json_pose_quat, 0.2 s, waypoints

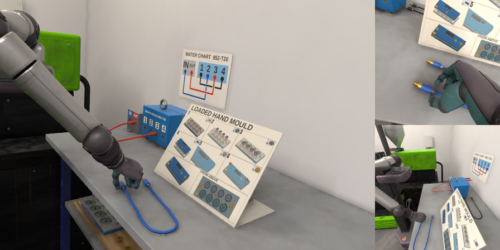R 295 -319 24, 6 36 -93, 99 -17 0, 15, tips 15 25 124, 16 67 126, 6 43 74, -10 40 66, -22 39 60. Base. Camera -128 -1103 464, 62 74 -24, 78 -62 11
{"arm": {"position": [0.295, -0.319, 0.024], "rotation": [0.122, -0.751, -0.633, -0.143], "gripper": 0.015, "thumb": [0.015, 0.025, 0.124], "index": [0.016, 0.067, 0.126], "middle": [0.006, 0.043, 0.074], "ring": [-0.010, 0.040, 0.066], "little": [-0.022, 0.039, 0.060]}, "base": [0.000, 0.000, 0.000]}

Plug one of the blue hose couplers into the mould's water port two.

{"arm": {"position": [0.297, -0.318, 0.013], "rotation": [0.121, -0.751, -0.633, -0.142], "gripper": 0.010, "thumb": [0.015, 0.029, 0.124], "index": [0.016, 0.062, 0.126], "middle": [0.006, 0.044, 0.074]}}
